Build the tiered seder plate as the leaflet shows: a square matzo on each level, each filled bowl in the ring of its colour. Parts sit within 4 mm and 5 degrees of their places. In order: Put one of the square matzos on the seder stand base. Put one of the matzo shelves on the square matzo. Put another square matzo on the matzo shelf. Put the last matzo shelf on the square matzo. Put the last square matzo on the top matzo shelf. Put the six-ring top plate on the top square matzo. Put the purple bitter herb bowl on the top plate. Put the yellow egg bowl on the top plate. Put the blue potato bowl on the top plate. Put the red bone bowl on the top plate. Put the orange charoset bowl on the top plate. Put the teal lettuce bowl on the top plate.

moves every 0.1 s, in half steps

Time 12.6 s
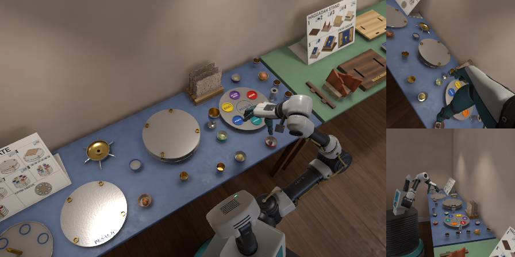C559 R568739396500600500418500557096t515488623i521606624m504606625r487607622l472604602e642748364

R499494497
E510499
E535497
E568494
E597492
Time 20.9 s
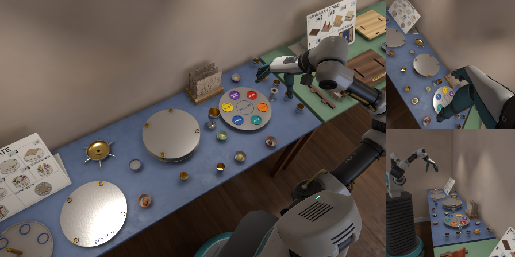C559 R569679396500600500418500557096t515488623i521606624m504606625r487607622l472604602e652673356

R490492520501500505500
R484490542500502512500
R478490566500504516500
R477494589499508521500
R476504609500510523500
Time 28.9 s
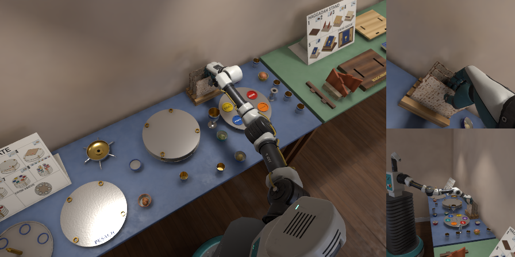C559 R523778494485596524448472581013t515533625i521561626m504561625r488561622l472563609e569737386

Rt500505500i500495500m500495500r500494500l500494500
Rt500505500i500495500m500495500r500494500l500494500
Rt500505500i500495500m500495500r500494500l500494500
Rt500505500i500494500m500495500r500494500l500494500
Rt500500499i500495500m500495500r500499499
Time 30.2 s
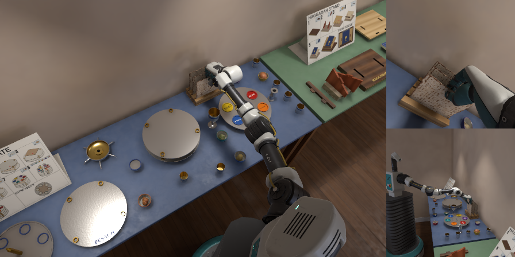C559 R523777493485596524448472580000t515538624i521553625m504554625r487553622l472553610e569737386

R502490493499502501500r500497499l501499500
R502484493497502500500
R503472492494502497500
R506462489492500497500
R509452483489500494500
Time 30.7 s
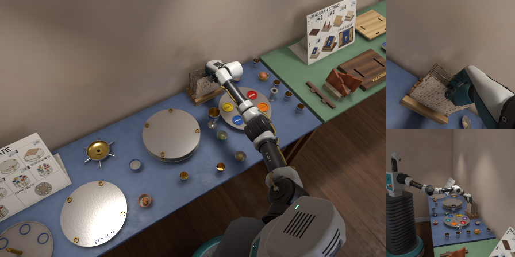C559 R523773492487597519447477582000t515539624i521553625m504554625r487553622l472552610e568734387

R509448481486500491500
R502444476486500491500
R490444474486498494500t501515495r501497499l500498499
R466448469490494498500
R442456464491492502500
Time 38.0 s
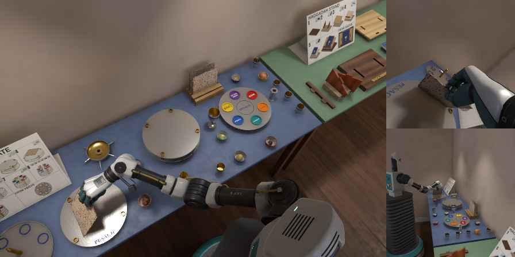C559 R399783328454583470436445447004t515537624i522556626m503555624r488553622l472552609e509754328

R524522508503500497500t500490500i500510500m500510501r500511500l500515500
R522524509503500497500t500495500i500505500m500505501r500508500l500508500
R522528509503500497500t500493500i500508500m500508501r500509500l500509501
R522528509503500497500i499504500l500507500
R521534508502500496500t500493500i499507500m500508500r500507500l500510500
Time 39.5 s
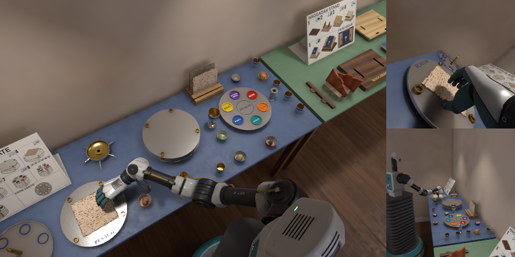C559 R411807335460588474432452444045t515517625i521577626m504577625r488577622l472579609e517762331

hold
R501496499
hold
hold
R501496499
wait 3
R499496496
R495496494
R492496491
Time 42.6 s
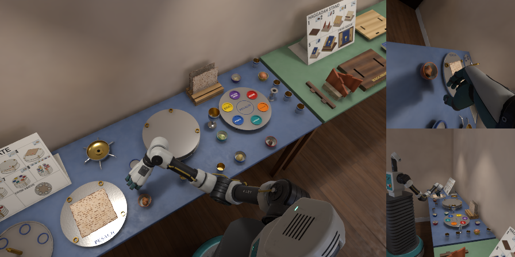C559 R445797357464592514459498409022t515530624i521565625m504567625r488566622l472569609e535774338

R580492543541476495500t500501500i500499500m500499500
R583490543541474495500t500497500i500501500
R585490542541474495500t499495501
R582492542541476495500
R582490542543476493500
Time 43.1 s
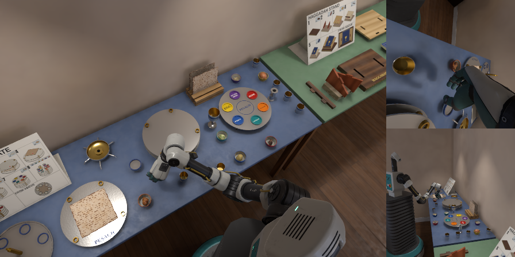C559 R466795370461584539480534408023t515528624i521566625m504566625r488566622l472569609e549778343

R583490540543476493500
R582490539541476492500
R583490540543476491500
R579490539542476489500
R579492539542476486500
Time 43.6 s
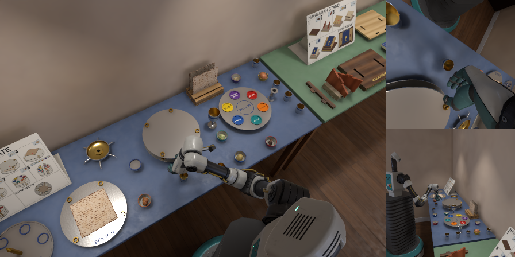C559 R487793381456568559503566425023t515528624i521566625m504566625r488566622l472569609e566780347

R575490537542476483500
R572488537542478483500
R562486535537480485500
R552486531532484484500
R536488524523488487500
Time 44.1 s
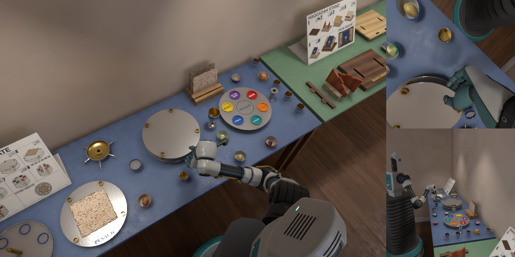C559 R503790391453553570524584452023t515528624i521566625m504566625r488566622l472569609e583777351

R521492514516494491500
R508494506
R501496499501500499500
hold
hold
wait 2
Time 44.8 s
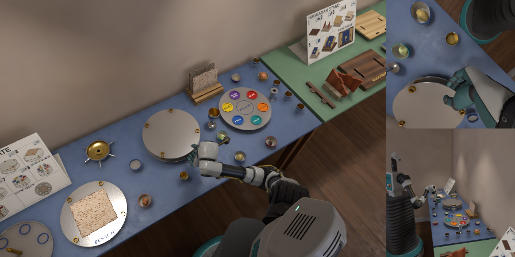C559 R505789393453552572528586457023t515528624i521566625m504566625r488566622l472569609e585777352

R497500497
hold
hold
hold
R497504497
R497512497
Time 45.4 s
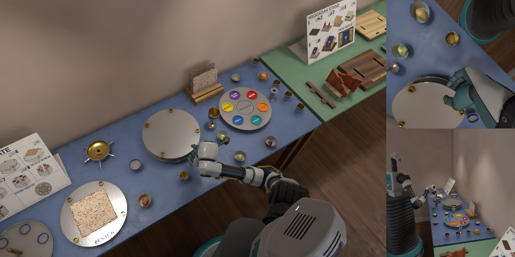C559 R505790393453552572528586456023t515528624i521566625m504566625r488566622l472569609e585777351

R496526498497500497500
R496536501496500496500
R493540504
R491534508
R488522514504500502500
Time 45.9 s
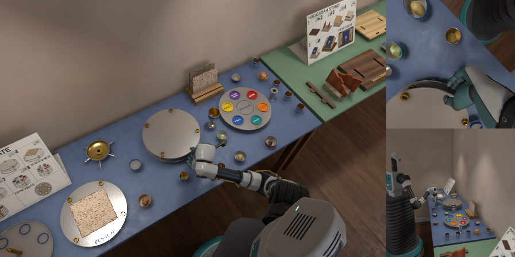C559 R503799394454554571529584455023t515528624i521566625m504566625r488566622l472569609e584780347

R485510519510500505500
R482504522512500508500
R484500521512500508500
R488498516510500507500
R493496510507500505500
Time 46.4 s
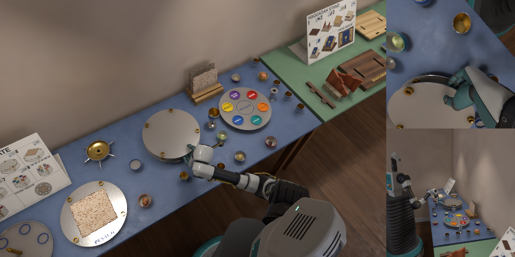C559 R500801400451545575525589462023t515528624i521566625m504566625r488566622l472569609e582781345

R496498504
hold
hold
Rt500505500i500496500m500496500r500495500l500495500
hold
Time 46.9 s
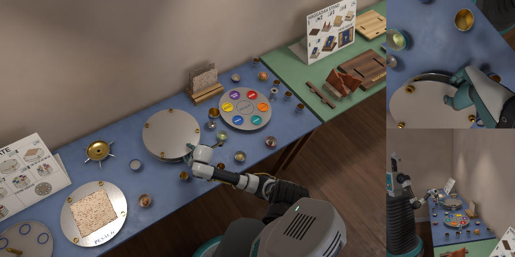C559 R499801400451543576524590464022t515529624i521565625m504566625r488565622l472568609e582781344

Rt500505500i500496500m500495500r500495500l500495500
Rt500504500i500496500m500495500r500495500l500495500
Rt500504500i500496500m500495500r500495500l500495500
Rt500504500i500496500m500495500r500495500l500495500
Rt500504500i500496500m500495500r500495500l501500500
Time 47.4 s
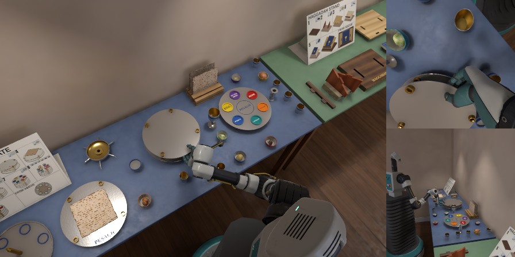C559 R499801400451543576524590464008t515535624i521559625m504558625r488558622l472561609e582781344

Rt500501500i500496500m500495500r500495500
Rt500499500i500495500m500495500r500499500
Ri500495500m500499500
Rt500503499i500499500r500498499l500499500
Rt501517494i499494497m500496498r500497499
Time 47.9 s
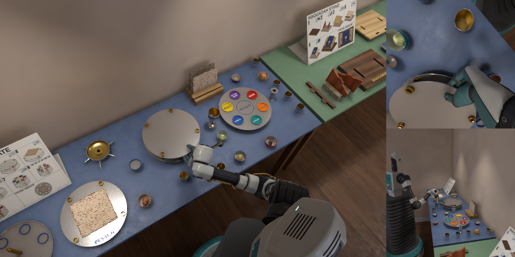C559 R499801400451543576524590464003t515536624i521554626m504554626r487555622l473561609e582781344

Rt503531487i499486493m500492496r501495498l500498499
Rt505537480i498481490m501489494r501493497l500497499
R500496497t505535481m501489494
Rt505535481m501488494
Ri496481491
hold
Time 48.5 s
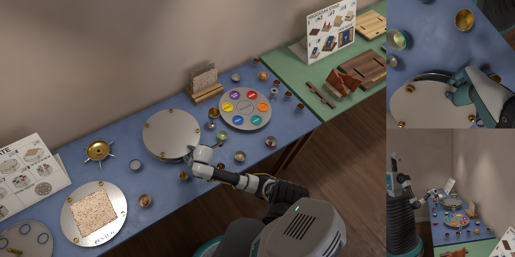C559 R499801400451543576524590464000t516540624i524553625m505553625r487555622l473561609e582781344

Ri496481490r501493497
hold
R500494497500500503500
R499490499504500504500
R500484500510500507500
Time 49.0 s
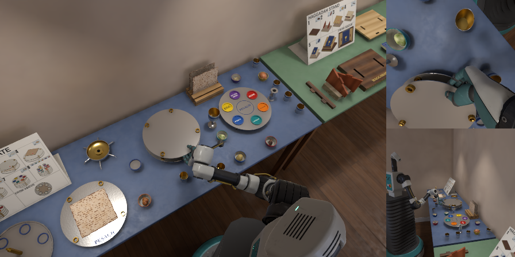C559 R499800401450541576523591466000t515540624i523553625m505553625r487555622l473560609e582782344

R499478501515500511500
R499474501522500515500
R497472503526500520500
R497472503530500521500
R497476503532500523500
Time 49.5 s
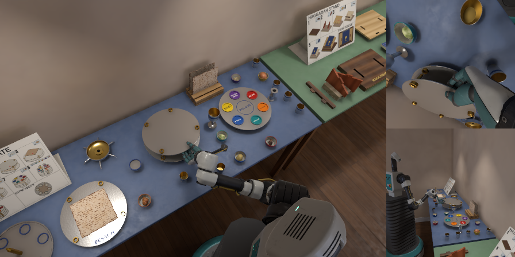C559 R498794402446518582510598485000t515539624i523552624m505553625r487553621l473558609e587783338

R497478503532500520500
R496478501532500520500
R494472500528500515500
R496468498524498511500
R494458500518500508500i497484492r501497499
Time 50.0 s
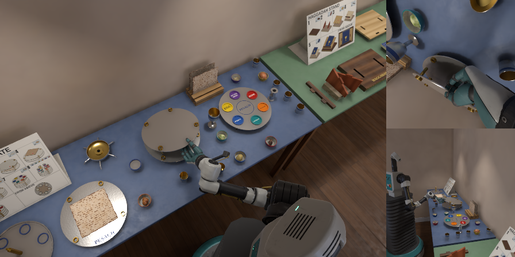C559 R497787403445490583497600509000t516538624i523552624m505553625r487552621l473558609e591785331

R491452502513502505500
R480456508508508503500
R467472514508514506500
R448488518507522507500
R430500521507528507500
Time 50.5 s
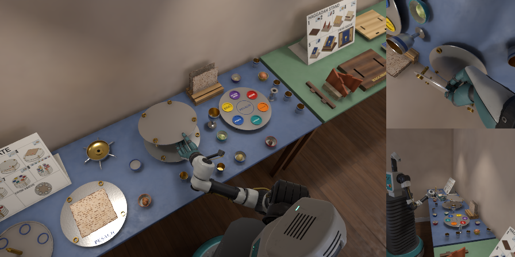C559 R491780406453484587495599516000t516538624i521552624m505553625r488552621l473558609e578787329

R423504514505530506500
R425504507504528504500
R441498500503524503500
R462494497504516502500
R480494496504508502500
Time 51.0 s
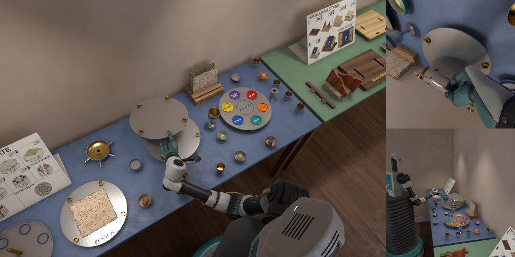C559 R475782409474483595498598518000t515538624i521552624m505553625r488552621l473558609e551785324

hold
R500494497506500503500
hold
hold
hold
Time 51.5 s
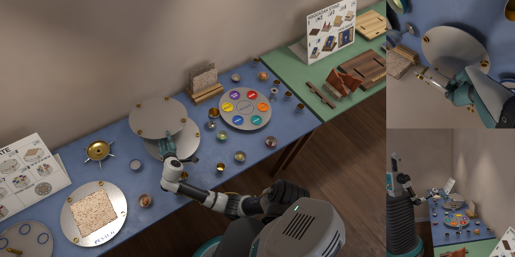C559 R474782409475482595498598518000t515538624i521552624m505553625r488552621l473558609e549784323

hold
R503492497506500503500t505537480m500487493r500498499
R504490499
hold
hold
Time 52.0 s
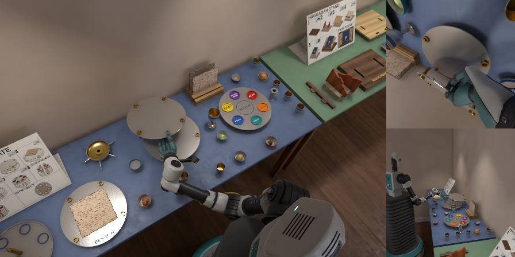C559 R474781409475481595497598519000t515539624i521553624m501553625r488551620l473558609e550784324

Rr500500501
hold
hold
Rm504486493r500498499 B499501507
B497504519
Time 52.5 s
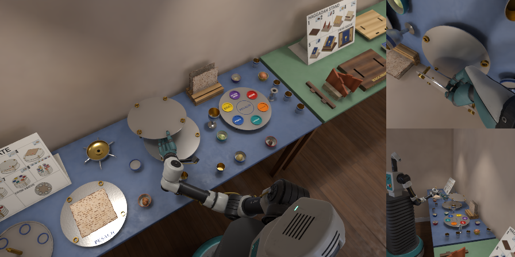C559 R473781408474481595497598519000t515539624i521553624m501553625r487551621l473558609e549784323

R502492496 B495507534
B493509547
B491511558
B489513566
Rt504536480m504485492 B489513570
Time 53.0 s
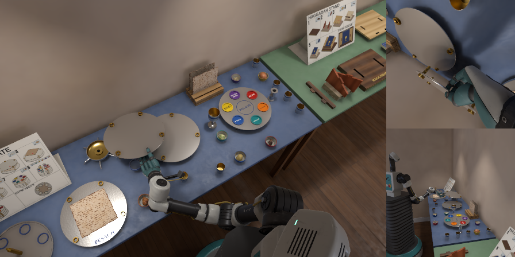C559 R450781382457481588494598518000t515539624i521553624m501553625r487551621l473558609e541784313

B489513571
B489513570
Rm501486492 B490513565
B491511557
B493508544
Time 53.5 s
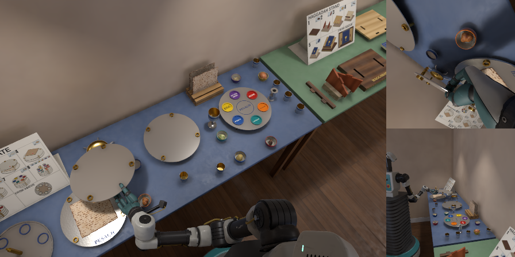C559 R428781341436481575489598516000t515538624i521552624m510554625r487553621l473558609e534784298

Rm495487493r501497499 B495506533
B497504518
Rm497486492
Ri499483492m502485492
hold
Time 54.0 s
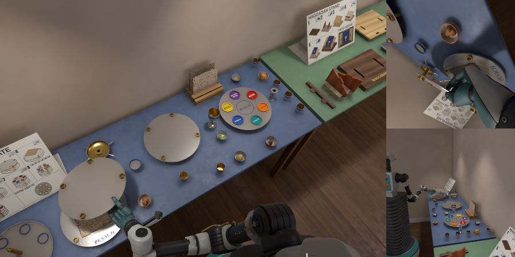C559 R425781330432481571489598515000t514539624i520553624m500554625r487552622l473558609e532784293

Rm505484491
hold
hold
hold
hold
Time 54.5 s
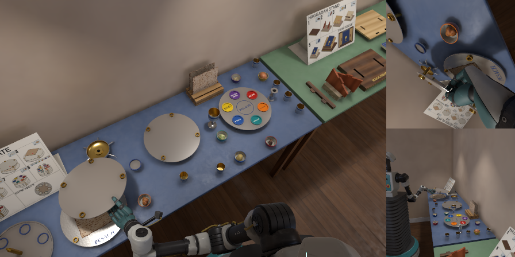C559 R425781330432481571489598515000t514539624i519553624m500554625r487552622l473558609e532784293

R499496494505502503500
R492496485506506501500
R485496473508512498500m505483490r500498500
R478498460509516496500
R471498445509518494500
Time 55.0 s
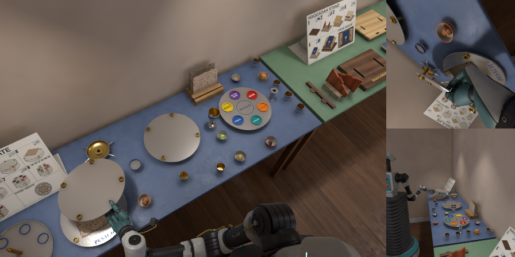C559 R422782327435481574492598519000t514539624i519553624m501554625r487552622l473558609e526782287

R468498435507522494500
R470498431503522497500r501496499
R474496432502522500500
R480494439502520500500
R483492446502516501500
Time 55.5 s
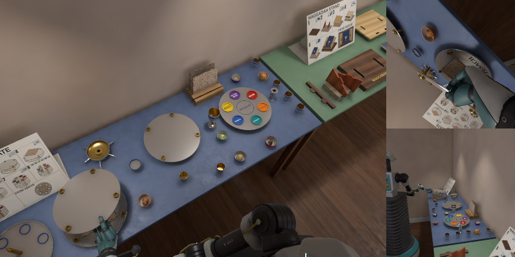C559 R415783311449483584503598522000t514539624i519553624m502554625r488552622l473558609e510769274

R491494461500510502500
R496492476501506504500
R500492490503504503500
hold
hold
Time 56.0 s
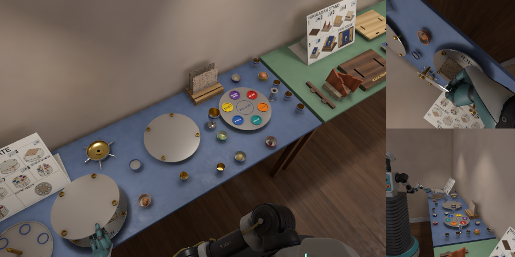C559 R413782304456483588505598521000t514539624i519553624m502554625r488552622l473558609e505763270

hold
R504494499
hold
R504500499
R504508499
